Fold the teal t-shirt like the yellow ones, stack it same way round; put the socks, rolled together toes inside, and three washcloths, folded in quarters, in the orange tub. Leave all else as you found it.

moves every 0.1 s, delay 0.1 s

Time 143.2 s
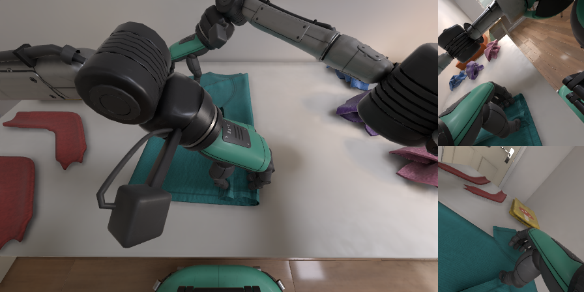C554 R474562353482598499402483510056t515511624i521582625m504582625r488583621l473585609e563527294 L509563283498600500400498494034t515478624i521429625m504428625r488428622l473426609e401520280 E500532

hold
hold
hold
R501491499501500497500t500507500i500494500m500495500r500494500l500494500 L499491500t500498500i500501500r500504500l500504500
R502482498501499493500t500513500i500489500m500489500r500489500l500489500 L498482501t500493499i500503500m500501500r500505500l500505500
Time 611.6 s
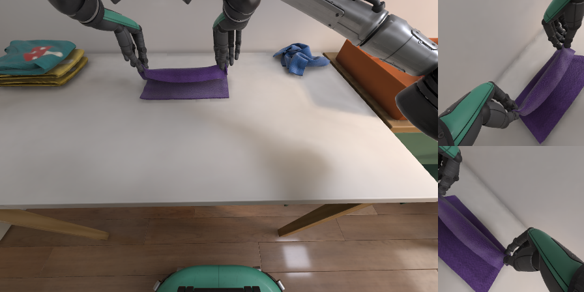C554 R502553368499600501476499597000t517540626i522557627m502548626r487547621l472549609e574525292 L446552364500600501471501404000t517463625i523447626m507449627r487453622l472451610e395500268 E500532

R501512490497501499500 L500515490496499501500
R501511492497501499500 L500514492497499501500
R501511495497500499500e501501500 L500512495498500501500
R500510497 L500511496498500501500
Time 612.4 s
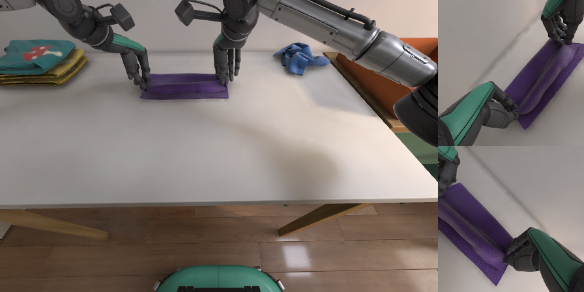C554 R502561362501600494478507597000t517540626i522557627m502548626r487547621l472549609e575527292 L446561359498600493473493404000t517463625i523447626m507449627r487453622l472451610e394501268 E500532

R500496499499499499500 L500496499499501500500
R500492498 L501492499499503501500
R499488497498498499500 L501488499499504501500
R499487496498497499500 L501487498498504501500
R499488497498497499500 L501487498498503501500
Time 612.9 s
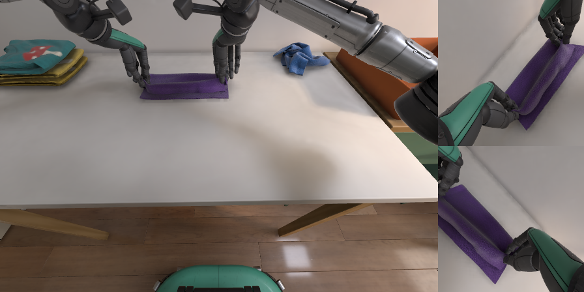C554 R502559361502600492476509597000t518540626i522557627m502548626r487547621l472549609e575526292 L446558358497600492469491405000t517463625i523447626m507449627r487453622l472451610e394501268 E500532

R499490498 L501490499499502500500
R499494499499499500500 L500494500499501500500
R500498499
hold
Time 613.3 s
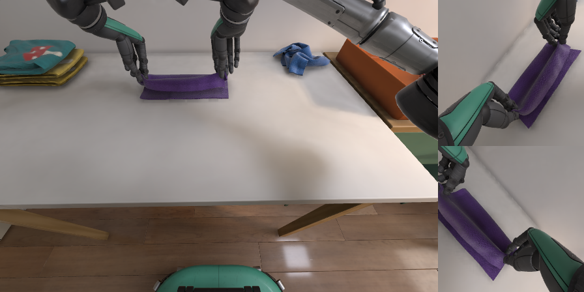C554 R502555361503599490473511596000t518540626i522557627m502547626r487547621l472549609e573524292 L447554358497599490466489407000t517463625i523447626m507449627r487453622l472451610e395500268 E500532

hold
hold
R500500504 L500499503
R500500508 L500499507
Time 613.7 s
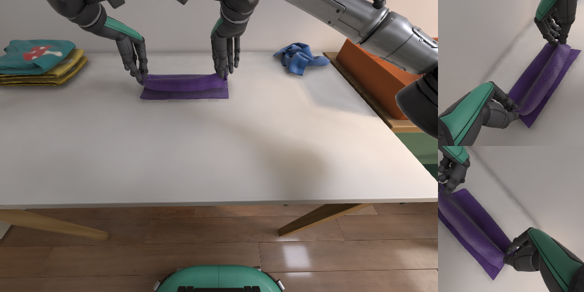C554 R502555361503599490473511596000t518540626i522557627m502547626r487547621l472549609e574524292 L447554358496599490466489407000t517463625i523447626m507449627r487453622l472451610e395500268 E500532

R500500508 L500500508501501500500
R500500506 L500500506
R499504501501499500500 L500504501
R498508498501498500500 L501508498500501500500
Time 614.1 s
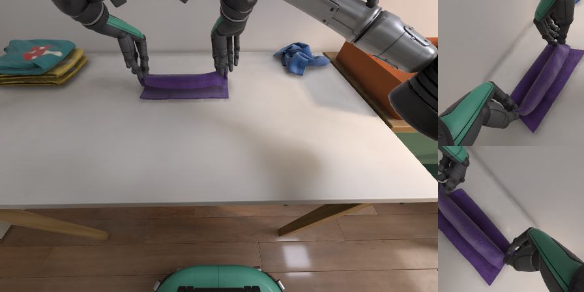C554 R502555364503599490473511596000t518540626i522557627m502547626r487547621l472549609e571524293 L447554361496599490465490407000t517463625i523447626m507449627r487453622l472451610e397500270 E500532

R499510498500498500500 L501511497500502500500
R499509499 L501510499
R500508500500499500500 L500509500500501500500
R500507500 L500507501500501500500
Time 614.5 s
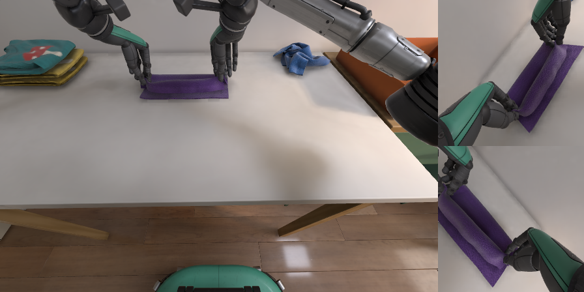C554 R501559363503599490471511595000t518540626i522557627m502547626r487547621l472549609e572526293 L447559360496599490463490407000t517463625i523447626m507449627r487453622l472451610e396501270 E500532

R500504500500499500500
hold
hold
hold
R500493501502500501500 L500493502502500500500
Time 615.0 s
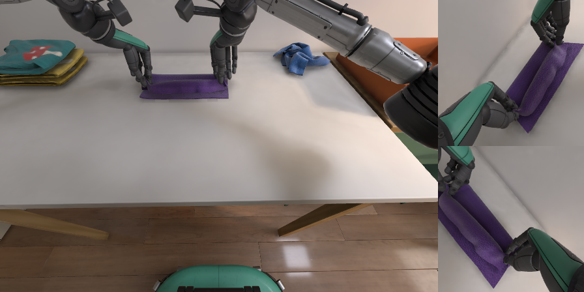C554 R501561363504599490469511595000t518540626i522557627m502547626r487547621l472549609e572527293 L447560360496599491463490408000t517463625i523447626m507449627r487453622l472451610e396502270 E500532

R500486504504500502500e503493499 L500486505504500499500
R500482506506500502500e503491499 L500480507505501498500e498500498
R500482508506500502500 L501478510506501497500
R499483512506500502500 L501480514506500497500
